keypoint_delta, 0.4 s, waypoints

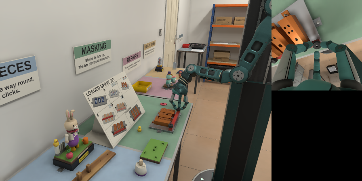R 275 543 1134, 0 100 -5, 97 1 23, 27, tips 0 -23 153, 19 11 152, -19 11 152. Base. Camera 601, 0 36 93, 100 0 0

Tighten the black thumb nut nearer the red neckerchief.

R499500501525499464474502538t500499500i501501501m499501500 B500500500
